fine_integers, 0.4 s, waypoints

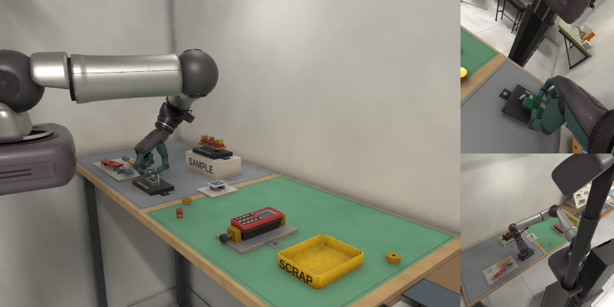R 375 248 40, 2 -4 -100, -98 -17 -1, 16, tips 17 25 107, 17 67 108, 6 45 63, -10 43 56, -22 42 51. Base. Camera 114 -811 379, 42 87 -25, 90 -44 -1
37499,24792,3996,23939,-20073,537,1625,1710,2496,10694,1748,6731,10798,632,4511,6275,-991,4320,5552,-2192,4179,5095,0,0,0

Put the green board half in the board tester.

37531,24803,3550,23939,-20073,538,88,1779,3039,10438,1843,6114,10548,634,4487,6314,-1009,4347,5529,-2157,4177,5096,2,5,0
